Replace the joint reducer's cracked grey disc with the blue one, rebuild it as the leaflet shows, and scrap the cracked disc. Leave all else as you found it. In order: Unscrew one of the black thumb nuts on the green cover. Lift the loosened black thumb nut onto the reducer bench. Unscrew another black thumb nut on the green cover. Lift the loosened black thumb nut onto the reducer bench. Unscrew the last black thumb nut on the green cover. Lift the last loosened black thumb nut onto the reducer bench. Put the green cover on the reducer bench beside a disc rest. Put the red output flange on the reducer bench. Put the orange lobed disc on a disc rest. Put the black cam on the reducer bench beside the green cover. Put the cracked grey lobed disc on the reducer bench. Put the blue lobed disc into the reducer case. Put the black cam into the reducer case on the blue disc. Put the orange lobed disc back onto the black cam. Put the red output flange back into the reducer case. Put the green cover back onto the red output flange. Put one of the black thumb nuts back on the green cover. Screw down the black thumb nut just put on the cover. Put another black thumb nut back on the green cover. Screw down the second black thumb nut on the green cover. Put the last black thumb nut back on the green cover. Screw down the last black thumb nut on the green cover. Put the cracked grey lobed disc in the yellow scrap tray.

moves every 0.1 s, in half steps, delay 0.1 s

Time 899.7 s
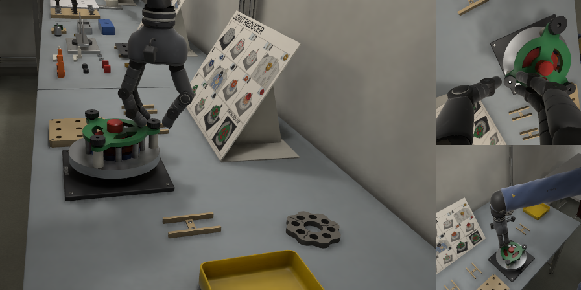C525 R472582462500600501400500495027t500475676i515524678m485524679e401457383

R496496502500404500500e485480519
R495496503502404499500
R495496503502402499500
R494498501500402500500
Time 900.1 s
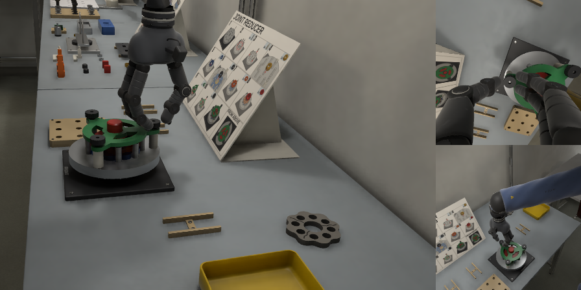C525 R472582463501600500430501429027t500475676i515524678m485524679e397452388

R496498502500404500500
R496496502500404500500
R496496500500404500500
R493496499500406500500
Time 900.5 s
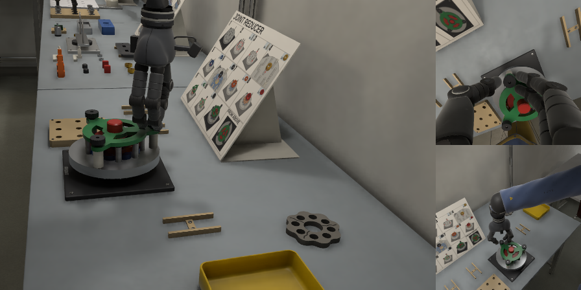C525 R472582463500600500497500400027t500475676i515524678m485524679e393448394

R495496498502408499500e496496505
R496496500502408499500t500503500i500496500m500496500e502504495
R497498499500408500500t500505500i500495500m500494500e504506495
R497498499500408500500i500495500e504504498
